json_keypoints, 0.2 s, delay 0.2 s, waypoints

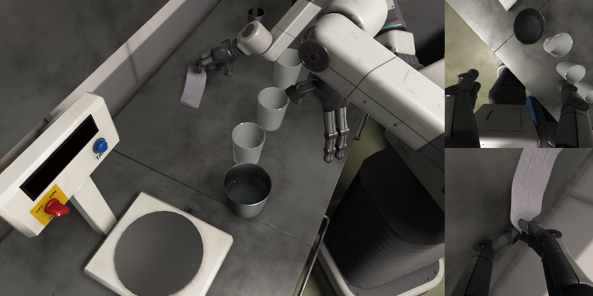R 558 -618 30, 63 -40 -67, 75 7 66, 0, tips 0 -8 147, 12 5 148, -12 5 147. L 484 -78 322, 0 0 -100, 0 -100 0, 126, tips 0 75 145, 12 -74 147, -12 -74 147. Camera 798 260 854, -19 -54 -82, -94 34 0
{"right": {"points": [482.3, -569.8, 109.8, 550.1, -618.8, 23.2, 565.1, -617.4, 36.4], "thumb": [0.0, -8.1, 146.5], "index": [11.5, 5.2, 147.6], "middle": [-11.5, 4.9, 147.2]}, "left": {"points": [484.0, -78.1, 441.8, 483.8, -151.0, 321.7, 483.8, -4.9, 321.9], "thumb": [0.0, 75.1, 145.4], "index": [11.5, -74.0, 146.6], "middle": [-11.5, -74.1, 146.5]}}

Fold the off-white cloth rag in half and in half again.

{"right": {"points": [482.3, -569.7, 109.3, 539.6, -619.8, 13.4, 575.5, -616.5, 45.2], "thumb": [0.0, -23.0, 145.2], "index": [11.5, 21.9, 146.3], "middle": [-11.5, 21.7, 146.4]}, "left": {"points": [483.6, -78.4, 441.9, 483.5, -151.4, 321.9, 483.5, -5.3, 321.9]}}
